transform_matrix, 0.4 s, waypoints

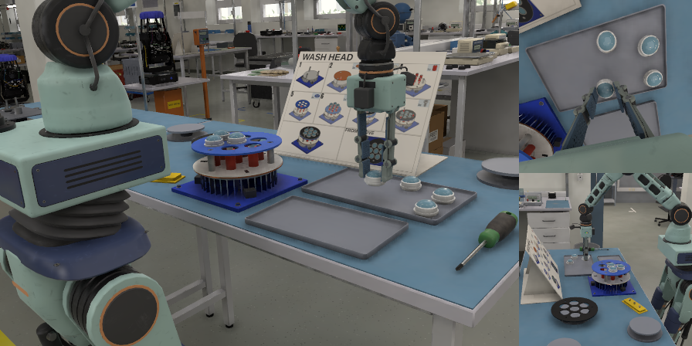R 502 -220 69, 1 0 -100, 0 -100 0, 37. Base. Camera -334 -738 371, 67 68 -30, 70 -71 -6
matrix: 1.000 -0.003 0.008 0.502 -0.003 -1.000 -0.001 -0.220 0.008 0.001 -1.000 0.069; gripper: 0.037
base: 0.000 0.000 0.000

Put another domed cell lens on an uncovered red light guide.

matrix: 1.000 -0.003 0.003 0.480 -0.003 -1.000 0.001 -0.110 0.003 -0.001 -1.000 0.157; gripper: 0.030
